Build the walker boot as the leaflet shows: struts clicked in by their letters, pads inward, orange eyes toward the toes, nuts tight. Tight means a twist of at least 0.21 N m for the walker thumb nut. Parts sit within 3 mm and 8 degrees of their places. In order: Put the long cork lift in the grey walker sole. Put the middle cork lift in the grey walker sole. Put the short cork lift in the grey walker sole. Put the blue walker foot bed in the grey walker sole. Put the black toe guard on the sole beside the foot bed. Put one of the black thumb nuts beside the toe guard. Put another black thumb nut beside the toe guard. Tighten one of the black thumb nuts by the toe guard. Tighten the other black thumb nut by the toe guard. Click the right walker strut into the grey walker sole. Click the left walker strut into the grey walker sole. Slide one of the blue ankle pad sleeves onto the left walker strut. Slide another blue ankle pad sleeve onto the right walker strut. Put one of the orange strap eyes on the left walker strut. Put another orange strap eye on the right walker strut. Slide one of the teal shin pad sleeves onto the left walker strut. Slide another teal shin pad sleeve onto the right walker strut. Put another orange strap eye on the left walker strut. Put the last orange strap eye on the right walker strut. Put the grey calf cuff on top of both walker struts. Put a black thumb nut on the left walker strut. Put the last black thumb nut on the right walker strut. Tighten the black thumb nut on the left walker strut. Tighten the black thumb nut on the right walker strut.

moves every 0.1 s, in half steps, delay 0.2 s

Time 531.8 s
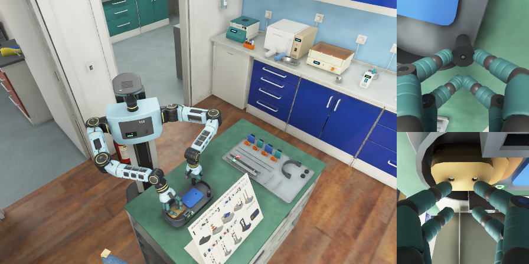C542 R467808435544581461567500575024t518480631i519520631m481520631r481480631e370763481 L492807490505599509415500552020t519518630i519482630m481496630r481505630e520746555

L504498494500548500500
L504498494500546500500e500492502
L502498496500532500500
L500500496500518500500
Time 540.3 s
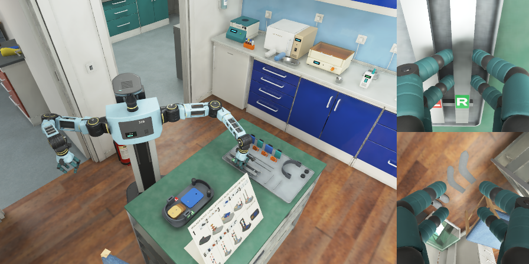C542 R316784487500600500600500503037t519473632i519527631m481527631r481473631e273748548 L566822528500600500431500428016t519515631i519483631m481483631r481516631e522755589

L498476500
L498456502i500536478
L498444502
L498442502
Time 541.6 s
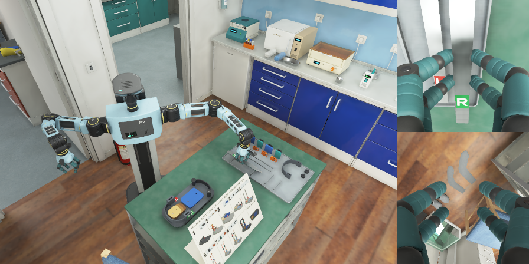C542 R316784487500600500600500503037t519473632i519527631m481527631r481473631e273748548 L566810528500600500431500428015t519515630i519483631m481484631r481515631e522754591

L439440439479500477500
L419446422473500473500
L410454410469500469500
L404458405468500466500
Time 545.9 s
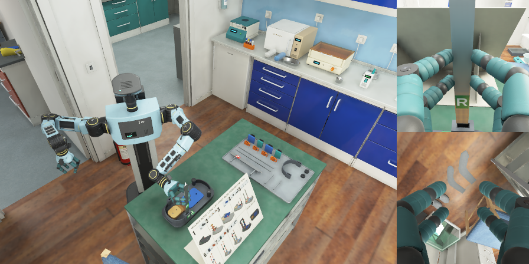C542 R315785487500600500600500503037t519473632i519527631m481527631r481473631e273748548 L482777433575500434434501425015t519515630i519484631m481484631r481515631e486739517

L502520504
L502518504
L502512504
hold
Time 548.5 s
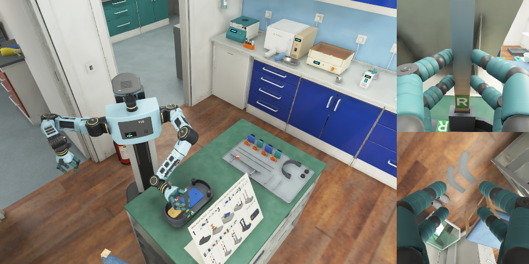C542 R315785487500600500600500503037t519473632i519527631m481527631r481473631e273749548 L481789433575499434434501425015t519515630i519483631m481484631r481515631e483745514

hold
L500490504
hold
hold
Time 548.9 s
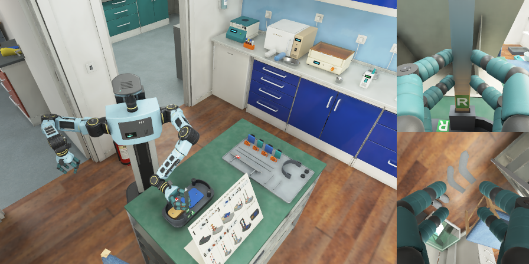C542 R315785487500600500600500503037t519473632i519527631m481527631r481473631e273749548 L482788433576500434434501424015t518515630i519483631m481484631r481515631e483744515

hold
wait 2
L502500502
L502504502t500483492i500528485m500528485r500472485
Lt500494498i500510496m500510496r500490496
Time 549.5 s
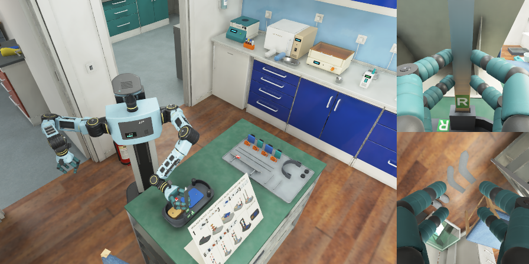C542 R315785487500600500600500503037t519473632i519527631m481527631r481473631e273749549 L482787433576500434434500424015t518514630i519483631m481484631r481515631e483744515

Lt500501500i500499500m500499500r500501500
Lt500503500i500497500m500497500r500503500
Lt500504500i500495500m500495500r500505500
Lt500507500i500493500m500493500r500507500
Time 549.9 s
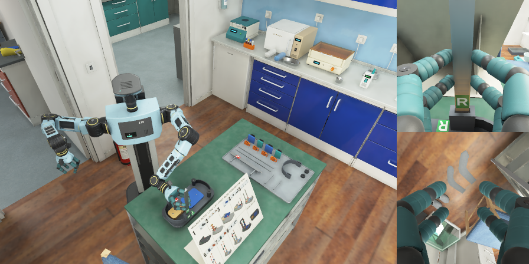C542 R315785487500600500600500503037t519473632i519527631m481527631r481473631e273749549 L482788432575500434434501425017t518516630i519482631m481483631r481516631e483744514

Lt500507501i500495500m500495500r500507500
Lt500504501r500504500
Lr500501500
hold
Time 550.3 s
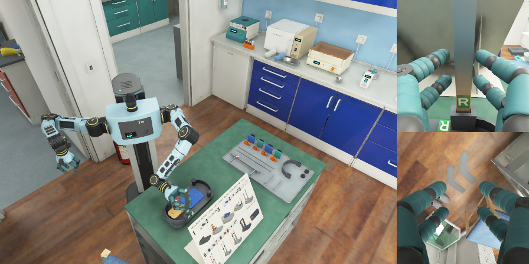C542 R315785487500600500600500503037t519473632i519527631m481527631r481473631e273748548 L482788433575500434434501425032t518524631i519476631m481476631r481524631e483744514

hold
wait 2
L491500512
L479496523
L462484538500500502500e492480500
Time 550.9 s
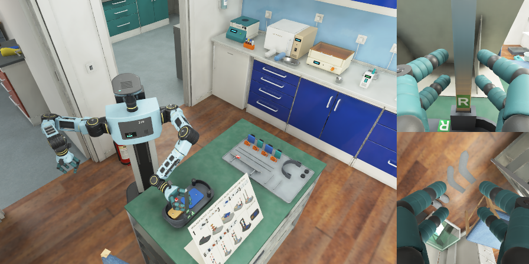C542 R315785487500600500600500503037t519473632i519527631m481527631r481473631e273749548 L482788433575500434434501425032t518524631i519475631m481476631r481524631e483744514

L462470552502500504500e492454506
L499466568511500513500e527438527
L548472582519500521500
L590488590527500529500
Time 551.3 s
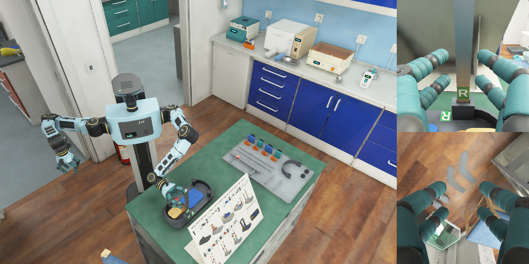C542 R315785487500600500600500503037t519473632i519527631m481527631r481473631e273748548 L477786437575501434434500425032t518524631i519475631m481476631r481524631e483741515

L610506597530500533500
L614518597532500536500e624486626
L612522597532498536500
L610524597532498536500e611524655
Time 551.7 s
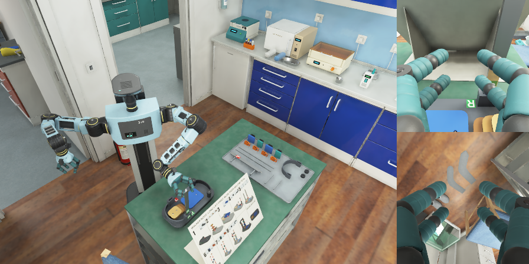C542 R315785487500600500600500503037t519473632i519527631m481527631r481473631e273748548 L489784453573522435433501426032t518524631i519475631m481476631r481524631e502731532

L610524597532500536500e600554669
L610526597530500537500e586582680
L612526597530500535500e560596675
L614526597530500535500
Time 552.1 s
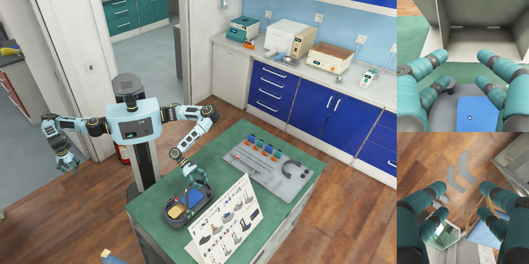C542 R315785487501600500600499503037t519473632i519527631m481527631r481473631e273749548 L504788466567545440433501426032t518524631i519475631m481476631r481524631e516734551

L614524597530500533500
L612522595530500533500
L610524595532500534500
L610524593532500534500
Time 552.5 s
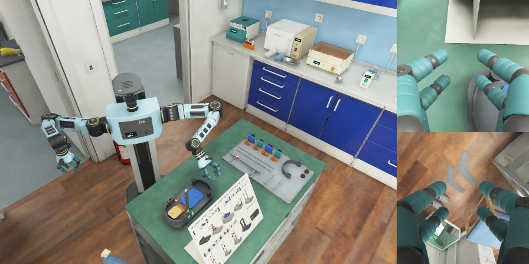C542 R315784487500600500600500503037t519473632i519527631m481527631r481473631e273748548 L522793482555567450432500426032t518524631i519475631m481476631r481524631e523748579

L612524593532502534500
L610526593532502534500
L610526595532502534500
L610526595532500534500
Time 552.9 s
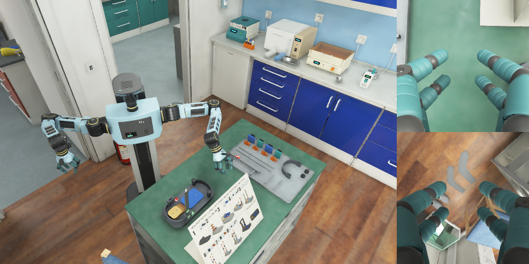C542 R315785487500600500600500503037t519473632i519527631m481527631r481473631e273748548 L540797498540584463432500427032t518524631i519475631m481476631r481524631e521756594

L610526593532500534500
L610526593532500534500
L608528591533500532500
L596540583529500527500
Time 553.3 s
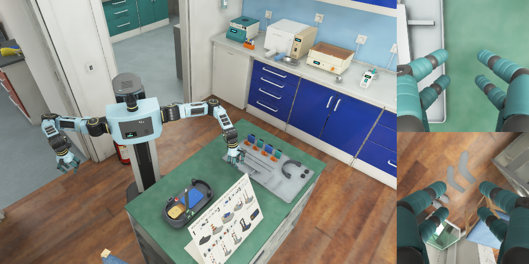C542 R315784487500600500600500503037t519473632i519527631m481527631r481473631e273748548 L558802514521596479431500427032t518524631i519475631m481476631r481524631e520757597

L581550568525500523500
L556552547517500515500
L531544527512500507500
L511528513
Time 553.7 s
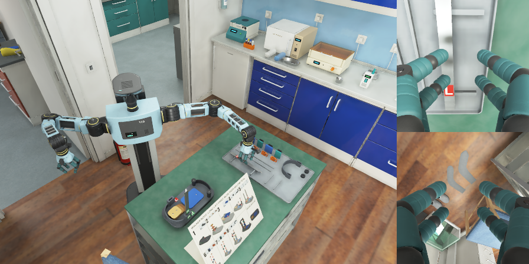C542 R316784487500600500600500503037t519473632i519527631m481527631r481473631e273748548 L574809528503600495431498428032t518524631i519475631m481476631r481524631e522753589

hold
hold
hold
hold
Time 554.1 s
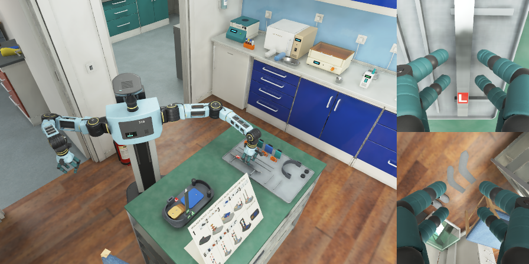C542 R316784487500600500600500503037t519473632i519527631m481527631r481473631e273748548 L578815531499600500431499428032t518524631i519475631m481476631r481524631e523752584

hold
hold
L498498500
L496498500
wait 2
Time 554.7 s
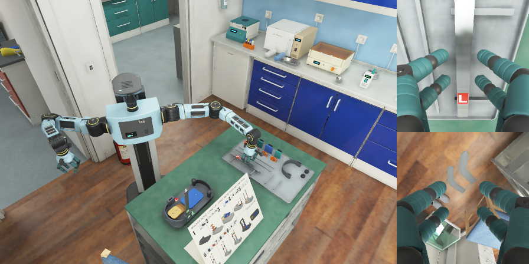C542 R316784487500600500600500503037t519473632i519527631m481527631r481473631e273748548 L578815531500600500431500428032t518524631i519475631m481476631r481524631e523752584

hold
L498506502
L498514502
L498526504
L498534504
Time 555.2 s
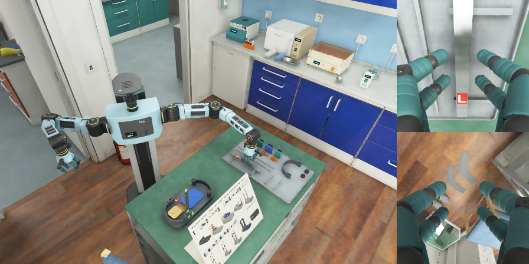C542 R316784487500600500600500503037t519473632i519527631m481527631r481473631e273748548 L577816531500600500431500428032t518524631i519475631m481476631r481524631e523753584

L498534502
L498528502
L498516502
hold
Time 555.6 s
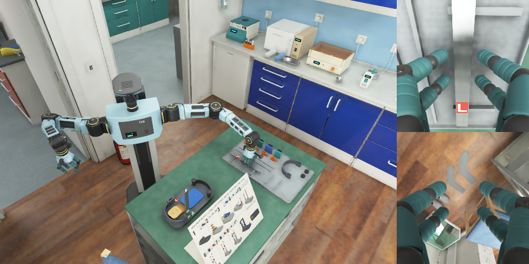C542 R316784487500600500600500503037t519473632i519527631m481527631r481473631e273748548 L577821531500600500431500428032t518524631i519475631m481476631r481524631e523753584

hold
Lt500494500i500505500m500505500r500495500
hold
Li500505500m500505500r500495500
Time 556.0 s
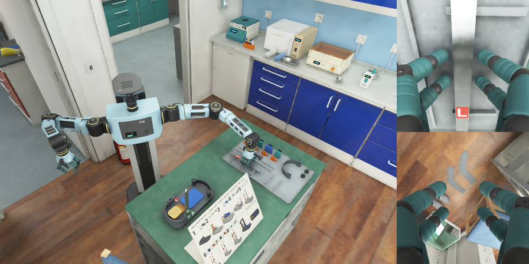C542 R316784487500600500600500503037t519473632i519527631m481527631r481473631e273748548 L577822531500600500431500428031t518523631i519476631m481476631r481524631e523753584

Lt500494500i500505500m500505500r500495500
Lt500494500i500505500m500505500r500495500
Lt500497500i500505500m500505500r500495500
Li500501500m500501500r500499500
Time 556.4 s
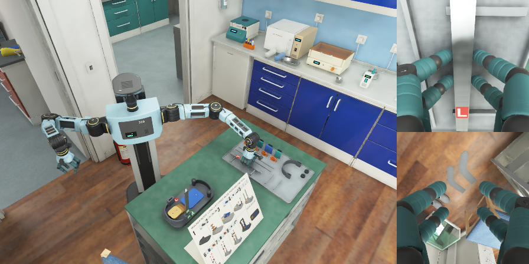C542 R316784487500600500600500503037t519473632i519527631m481527631r481473631e273748548 L577822531500600500431500428019t518516632i519481631m481481632r481517631e523753584

Lt500489495i500515494m500515494r500486494
Lt500480491i500528486m500528486r500472486
Lt500474485i500537477m500537477r500464477
Lt500475487i500536478r500465479
L498488502m500536478r500466479
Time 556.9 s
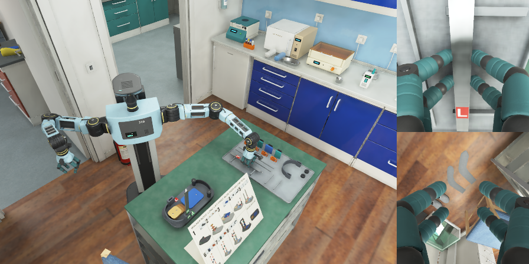C542 R316784487500600500600500503037t519473632i519527631m481527631r481473631e273748548 L577822531500600500431500428016t518515631i519483631m481483631r481515631e523753584

L498478502t500477488i500536478
L498458502
L498440502
L498414502
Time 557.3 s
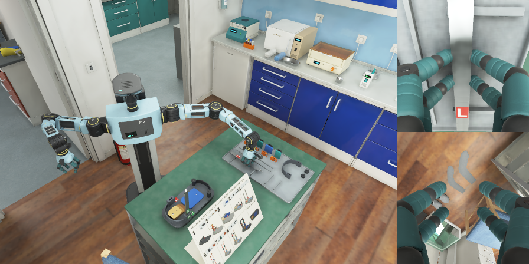C542 R316784487500600500600500503037t519473632i519527631m481527631r481473631e273748548 L577820531500600500431500428015t518514630i519483631m481483631r481515630e523753584

L498398502
L498394500
L498402500
L498426502
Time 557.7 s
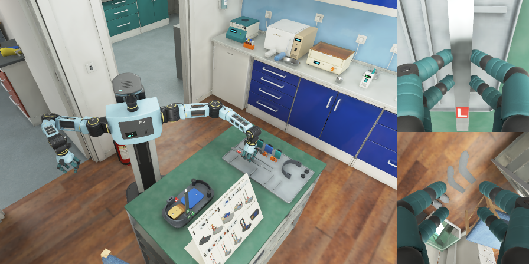C542 R316784487500600500600500503037t519473632i519527631m481527631r481473631e273748548 L577805531500600499431500428015t518514630i519483631m481483631r481515630e523752586

L498448502
L498470502
hold
hold
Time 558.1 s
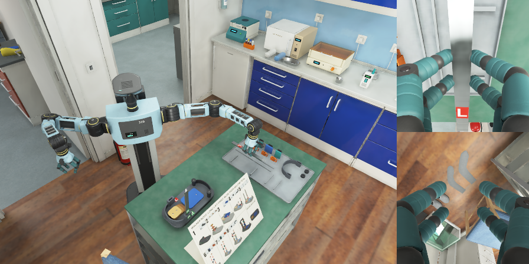C542 R316784487500600500600500503037t519473632i519527631m481527631r481473631e273748548 L577796531500600499431500428015t518514630i519483631m481483631r481515630e523750585

hold
hold
B497499505
B487496518
R498500504500500500500 B474492537
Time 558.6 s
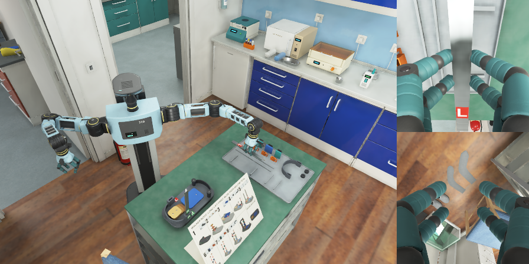C542 R316784487500600500600500503037t519473632i519527631m481527631r481473631e273748548 L577795531500600500431500428015t518514630i519483631m481483631r481515630e523750584

B463488553
B457485562
B456485562
L496498496500502500500 B462487554
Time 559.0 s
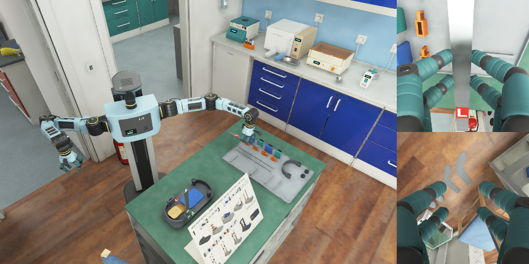C542 R320784489500600500599500517037t519473632i519527631m481527631r481473631e270748544 L574795569500600500442500419015t518514630i519483631m481483631r481515630e512750614

B473491538
B487496519
hold
hold
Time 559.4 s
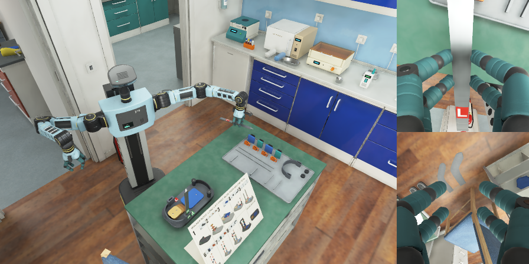C542 R322784492500600500596500528037t519473632i519527631m481527631r481473631e267748539 L565794600500600499451499413015t518514630i519483631m481483631r481515630e500750637

hold
hold
hold
Lt500478489i500537477
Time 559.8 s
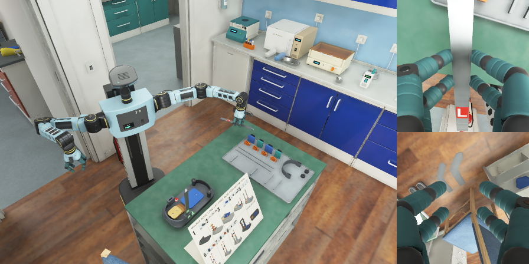C542 R324785490500600500596500528037t519473632i519527631m481527631r481473631e267748539 L566795598500600500450500413015t518514630i519483631m481483631r481515630e500750637

hold
hold
L496486498
L490472494498500498500
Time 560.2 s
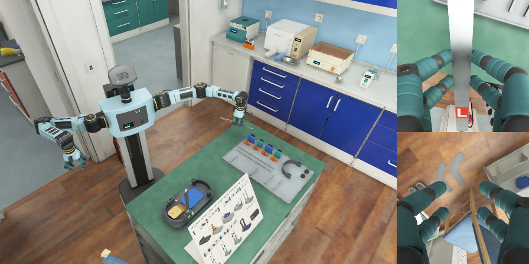C542 R323785491500600500596500528037t519473632i519527631m481527631r481473631e267748539 L566795599500600500450500413015t518514630i519483631m481483631r481515630e500750636

L475454477494502492500
L458446454493502486500
L437450425489504479500
L422460406485504475500
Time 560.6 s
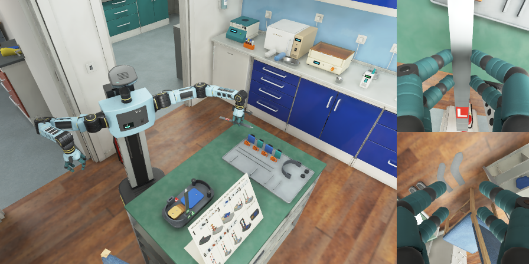C542 R323784491500600500596500528037t519473632i519527631m481527631r481473631e267748540 L564790597502600498450500413015t518514630i519483631m481483631r481515630e500750637

L413470394481504473500
L409476390479504473500
L407480390479506471500
L407480390479506471500
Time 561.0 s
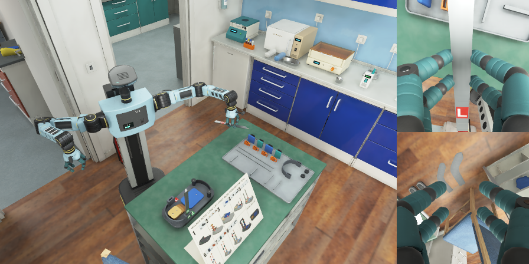C542 R323785491500600500596500528037t519473632i519527631m481527631r481473631e267748539 L551784579519598489448501414015t518514630i519483631m481483631r481515630e497752643

L407480390479506471500
L407480388479506473500
L407482388479506473500
L407482388479506473500
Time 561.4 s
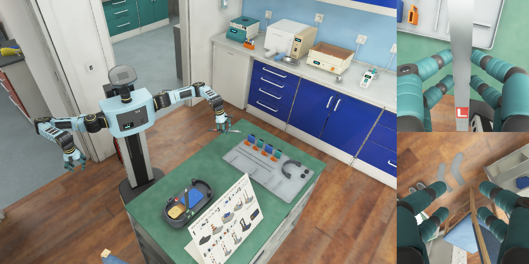C542 R323785491500600500596500528037t519473632i519527631m481527631r481473631e267748539 L539781563533592480446501416015t518514630i519483631m481483631r481515630e497752644

L407482388479506473500
L407480388479506471500e521464431
L409482390479506471500
L409480390477506471500
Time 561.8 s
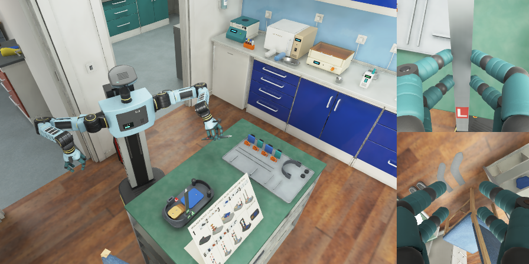C542 R323785491500600500596500528037t519473632i519527631m481527631r481473631e267748539 L523777541548582468444501417015t518514630i519483631m481483631r481515630e501748634

L409482390477506473500
L409482390477506473500t500478490m500537477r500467480
L411482390479506473500e496460376
L411482390477506471500
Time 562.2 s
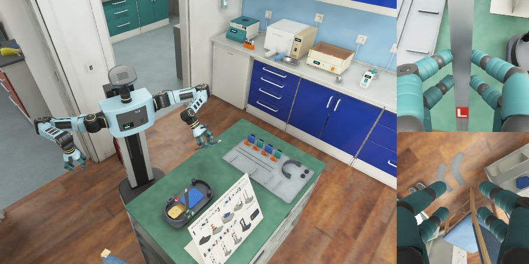C542 R323785491500600500596500528037t519473632i519527631m481527631r481473631e267748539 L511774525559570459442501419015t518514630i519483631m481483631r481515630e503743622

L411482392477506471500
L409482390477506471500
L411482392477506473500
L411482390477506473500
